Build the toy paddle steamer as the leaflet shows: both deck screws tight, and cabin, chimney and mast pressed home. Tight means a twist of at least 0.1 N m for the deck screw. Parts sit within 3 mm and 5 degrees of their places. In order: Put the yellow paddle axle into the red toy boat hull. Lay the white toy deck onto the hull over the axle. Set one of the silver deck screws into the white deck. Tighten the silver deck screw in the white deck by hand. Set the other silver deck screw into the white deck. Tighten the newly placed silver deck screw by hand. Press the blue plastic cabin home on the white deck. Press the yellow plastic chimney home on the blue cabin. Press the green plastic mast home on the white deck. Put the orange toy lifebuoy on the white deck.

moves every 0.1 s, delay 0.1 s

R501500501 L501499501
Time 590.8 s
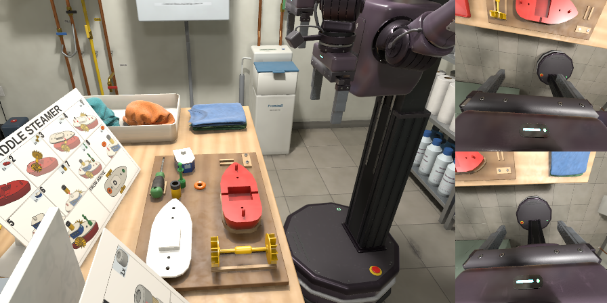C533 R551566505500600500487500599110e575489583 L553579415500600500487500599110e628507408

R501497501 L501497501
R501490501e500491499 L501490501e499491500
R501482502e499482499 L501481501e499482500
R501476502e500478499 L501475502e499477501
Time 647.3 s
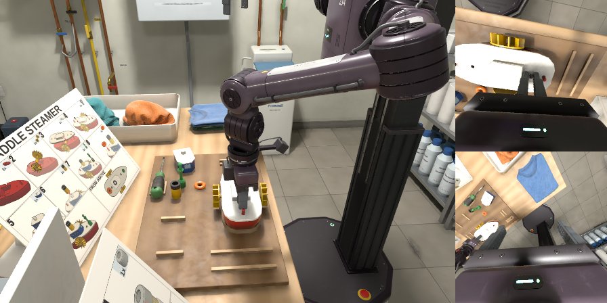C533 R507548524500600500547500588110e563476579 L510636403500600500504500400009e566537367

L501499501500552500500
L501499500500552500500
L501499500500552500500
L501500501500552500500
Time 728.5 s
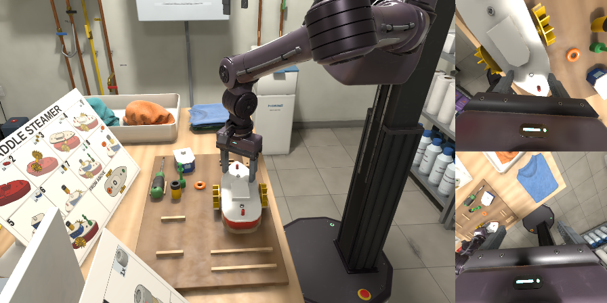C533 R507548524500600500547500588110e563476579 L508637433500600500415500552077e545529381

L501497501
L500491502499499500500
L497485504499497500500
L486483513500491500500
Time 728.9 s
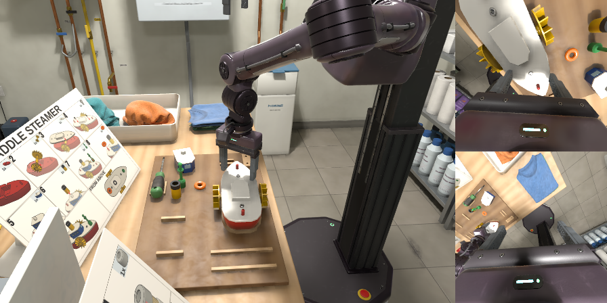C533 R507548524500600500547500588110e563476579 L508634434500600500414500551077e545529381

L474485522500483500500
L466489528500478500500
L462493531500475500500
L460496533500474500500e472503541
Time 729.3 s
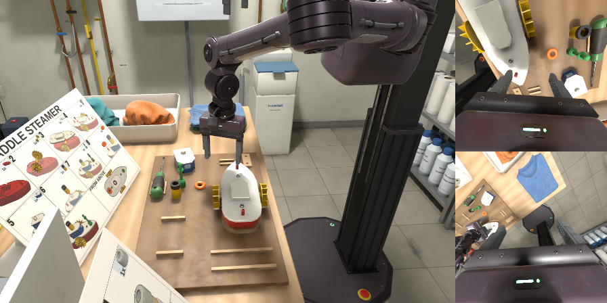C533 R507548524500600500547500588110e563476579 L495629443500600500403500526077e538527389

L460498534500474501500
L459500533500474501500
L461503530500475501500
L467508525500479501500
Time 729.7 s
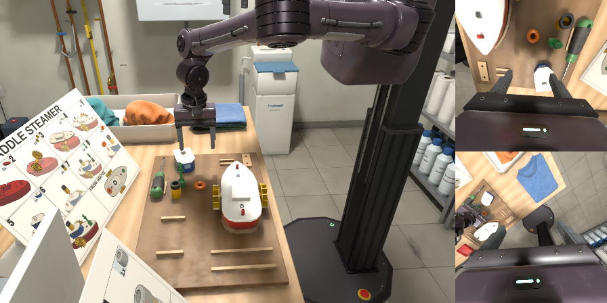C533 R507548524500600500547500588110e563476579 L477629458501600500401501486077e526530407

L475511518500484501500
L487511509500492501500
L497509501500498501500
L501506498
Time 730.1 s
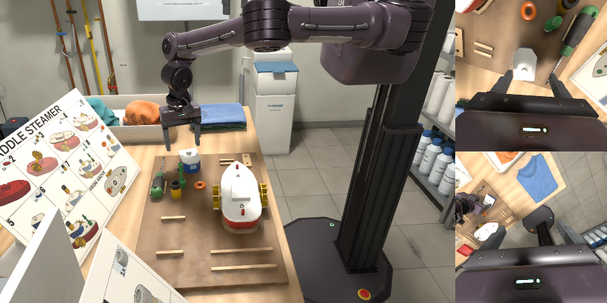C533 R507548525500600500547500588110e563476579 L467633464500600500406500467077e521536421

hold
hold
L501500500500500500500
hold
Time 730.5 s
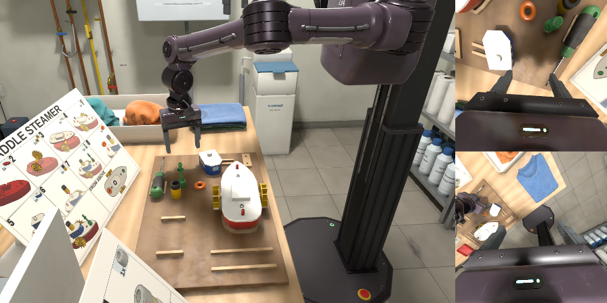C533 R507548524500600500547500588110e563476579 L467635464500600500406500467077e521537421

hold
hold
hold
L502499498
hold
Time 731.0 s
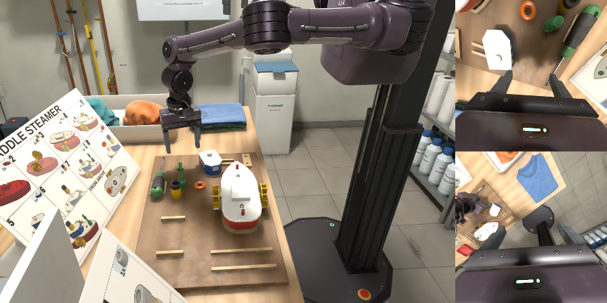C533 R507548524500600500547500588110e563476579 L467635464500600500406500467077e521537421

hold
hold
L506493498
L513488497500499500500
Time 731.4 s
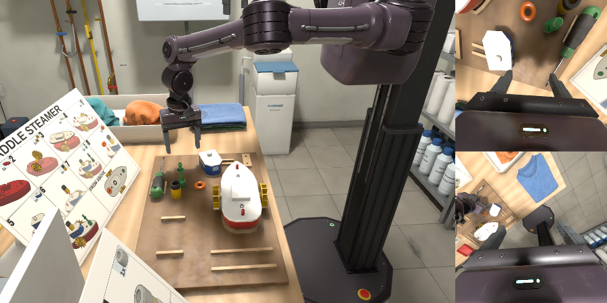C533 R507548524500600500547500588110e563476579 L468635464500600500406500467077e521537421

L526488496500498500500
L538492496500497500500
L541499495500497500500
L536505494500498500500
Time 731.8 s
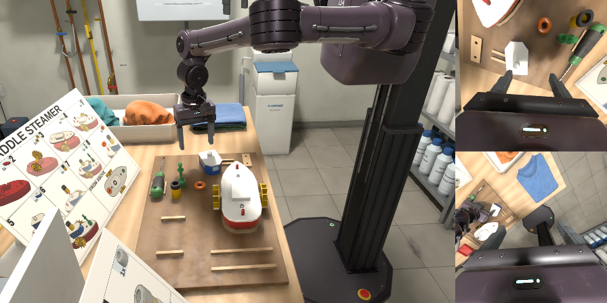C533 R507548525500600500547500588110e563476579 L478631463500600499407500464077e524534412

L523507496
L511507499500499499500
L504505500
L501502500
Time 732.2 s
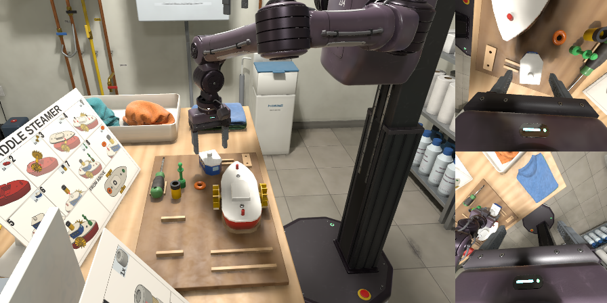C533 R507548524500600500547500588110e563476579 L488634461500600499407500462077e527535405

hold
hold
L501506500
L500514500
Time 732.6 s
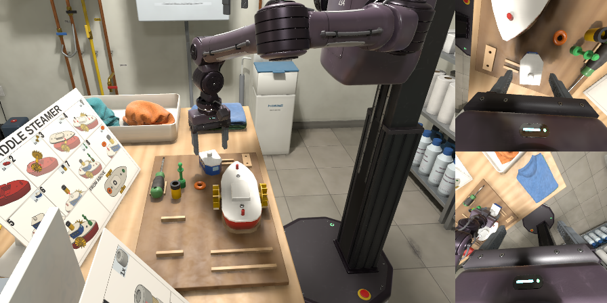C533 R507548524500600500547500588110e563476579 L488634461500600499407500462077e526536405

L500518500
L500518499
L500513499
L501508500
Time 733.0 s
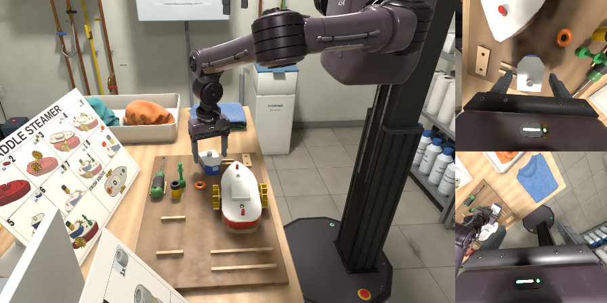C533 R507548524500600500547500588110e563476579 L488642461501600499407500462077e526540407

L502504500
hold
hold
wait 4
L501500500
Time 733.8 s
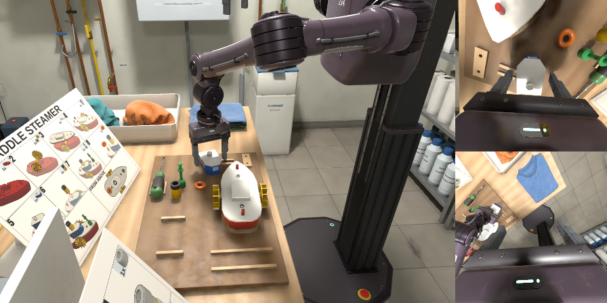C533 R507548524500600500547500588110e563476579 L488644461500600499407500462077e526541407

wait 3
L501499500500500500460
L501499500500500500460
L501499500500500501460
hold
L501499500
L501499500500500500460
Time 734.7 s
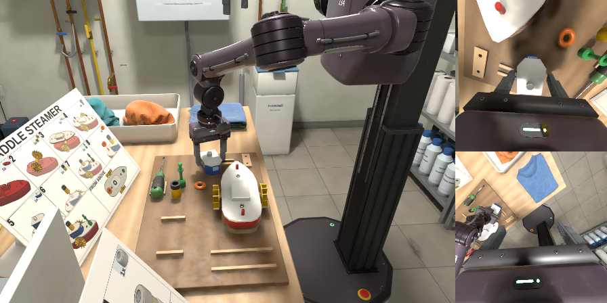C533 R507548524500600500547500588110e563476579 L488644461500600499407499462060e526541407

L501499500500500500460
L501499500500500500490
L501495500500500500490
L501488499501500500490
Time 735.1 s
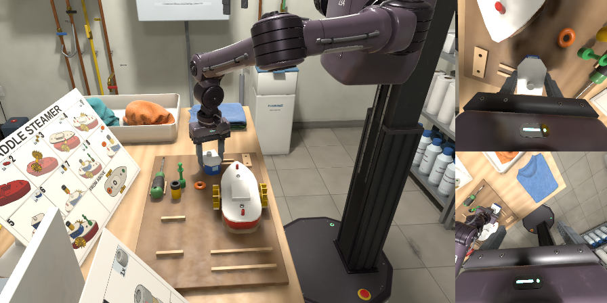C533 R507548524500600500547500588110e563476579 L488644461500600499407500462054e526541407

L502479496501495500500
L505473491500485500500
L508472486500475500500e508486485
L510475481500468500500e510482483
